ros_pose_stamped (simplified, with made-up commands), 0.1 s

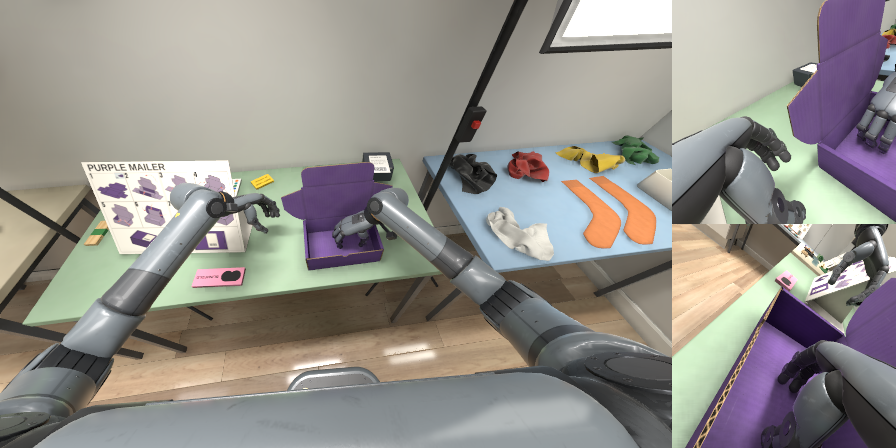R 537 -87 19, 1 0 -100, 10 99 0, 53, tips 17 13 124, 27 82 125, 6 83 124, -16 83 121. L 568 169 123, -15 -40 -91, -94 35 0, 48, tips 17 -15 123, 26 -79 125, 6 -79 124, -15 -79 121. Base. Head -4 52. Camera 122 -5 662, 62 -4 -79, -7 -100 0
right_pose: {position: {x: 0.5368, y: -0.0870, z: 0.0189}, orientation: {x: 0.052, y: 0.999, z: -0.001, w: 0.004}}
right_gripper: {position: 0.0528}
right_thumb: {thumb_x: 0.0171, thumb_y: 0.0133, thumb_z: 0.1237}
right_index: {index_x: 0.0268, index_y: 0.0824, index_z: 0.1247}
right_middle: {middle_x: 0.0056, middle_y: 0.0827, middle_z: 0.1245}
right_ring: {ring_x: -0.0158, ring_y: 0.0829, ring_z: 0.1209}
left_pose: {position: {x: 0.5685, y: 0.1689, z: 0.1228}, orientation: {x: 0.556, y: -0.802, z: 0.122, w: 0.179}}
left_gripper: {position: 0.0478}
left_thumb: {thumb_x: 0.0167, thumb_y: -0.0148, thumb_z: 0.1232}
left_index: {index_x: 0.0265, index_y: -0.0789, index_z: 0.1246}
left_middle: {middle_x: 0.0056, middle_y: -0.0794, middle_z: 0.1243}
left_ring: {ring_x: -0.0155, ring_y: -0.0795, ring_z: 0.1212}
base: {forward: 0.0000, left: 0.0000, turn_left: 0.000}
head: {pan: -0.072, tilt: 0.908}

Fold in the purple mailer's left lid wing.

right_pose: {position: {x: 0.5367, y: -0.0881, z: 0.0085}, orientation: {x: 0.054, y: 0.999, z: -0.004, w: 0.001}}
right_gripper: {position: 0.0559}
right_thumb: {thumb_x: 0.0171, thumb_y: 0.0123, thumb_z: 0.1237}
right_index: {index_x: 0.0268, index_y: 0.0854, index_z: 0.1247}
right_middle: {middle_x: 0.0056, middle_y: 0.0846, middle_z: 0.1254}
right_ring: {ring_x: -0.0158, ring_y: 0.0828, ring_z: 0.1209}
left_pose: {position: {x: 0.5775, y: 0.1670, z: 0.1208}, orientation: {x: 0.566, y: -0.793, z: 0.128, w: 0.186}}
left_gripper: {position: 0.0520}
left_thumb: {thumb_x: 0.0167, thumb_y: -0.0138, thumb_z: 0.1232}
left_index: {index_x: 0.0265, index_y: -0.0799, index_z: 0.1246}
left_middle: {middle_x: 0.0056, middle_y: -0.0814, middle_z: 0.1243}
left_ring: {ring_x: -0.0155, ring_y: -0.0805, ring_z: 0.1212}
